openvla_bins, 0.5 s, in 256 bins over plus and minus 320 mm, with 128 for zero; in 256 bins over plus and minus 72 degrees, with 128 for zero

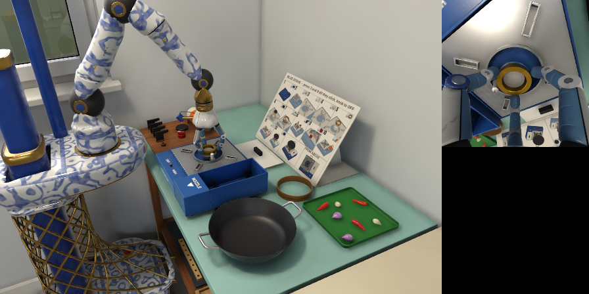R -47 -2 1293, 6 86 50, 60 -43 68, 58, tips 0 -37 146, 32 18 147, -32 18 147. Base. Camera 738, -5 -87 -50

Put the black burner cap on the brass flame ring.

110 103 163 128 143 137 122 128 126 128 129 129 128 126 129 128 128 128 128
